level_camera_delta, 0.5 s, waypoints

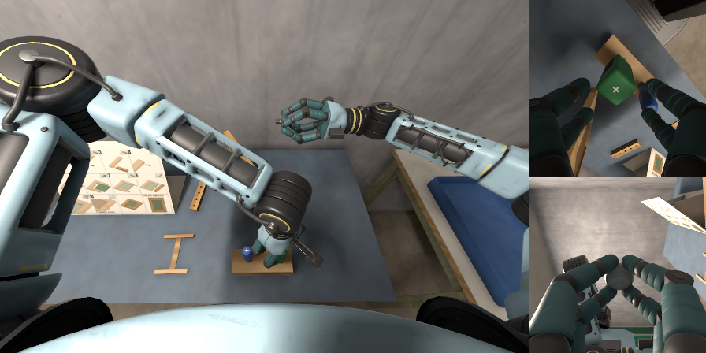R 52 294 364, -100 -1 -1, -1 100 0, 2, tips 19 -7 130, 19 12 130, -19 12 130, -19 -9 130. L 32 462 126, 2 100 1, -72 2 -70, 56, tips 19 36 131, 19 -36 131, -19 -36 131, -19 36 131. Base. Head 0 55. Camera 721, 0 82 57, 100 0 0

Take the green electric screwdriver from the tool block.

R501500500500500500498t500506497i501489495m501491497r501511495 L503533501498499503488t500493500i500507500m500507500r500493500 B500500500 E501500
